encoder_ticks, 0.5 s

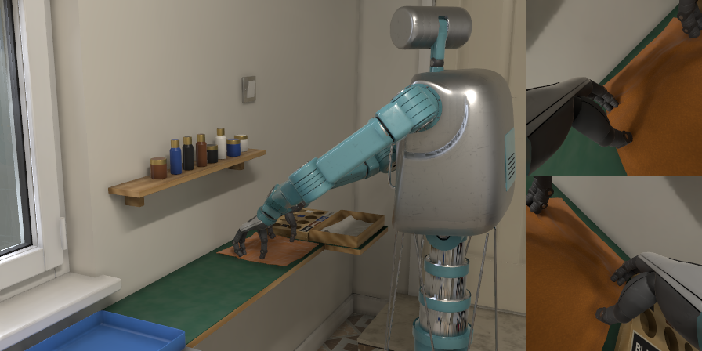R joints 48 9 -69 65 9 -59 65, 558 -53 15, 1 0 -100, 100 -2 1, 57, tips 15 11 124, 21 82 125, 4 85 125. L joints 56 25 -83 72 21 -50 69, 565 144 16, 1 0 -100, -100 2 -1, 53, tips 15 -13 125, 21 -79 126, 4 -83 126. Torso joints 340. Base. Camera -366 1806 678, 46 -86 -21, -88 -47 -1
2597,2155,1264,2785,2154,1379,2787,57,15,11,124,21,82,125,4,85,125,2686,2334,1106,2870,2286,1478,2831,53,15,-13,125,21,-79,126,4,-83,126,340,0,0,2048

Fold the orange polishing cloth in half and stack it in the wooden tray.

2597,2153,1264,2781,2157,1380,2785,41,16,22,123,21,75,124,4,78,124,2685,2334,1104,2869,2291,1478,2828,41,15,-21,124,21,-73,125,4,-77,125,340,0,0,2048
